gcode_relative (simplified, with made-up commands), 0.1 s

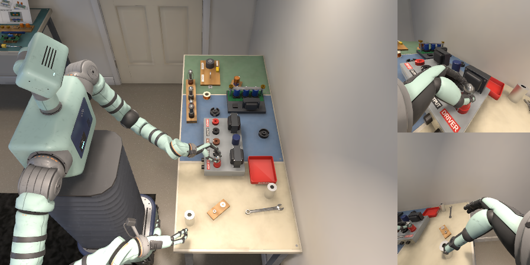R 410 -310 268, 28 77 -57, 94 -34 0, 81, tips 13 -10 103, 18 89 104, 3 90 105. L 585 63 111, 74 -41 -53, -49 -87 0, 20, tips 14 -21 104, 18 -54 106, 3 -54 105. Base. Camera 498 -658 1262, 0 60 -80, 100 0 0

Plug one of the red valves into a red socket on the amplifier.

T2 G91 G1 X0.0 Y0.0 Z0.0 A0.0 B0.0 C0.0 S21.0
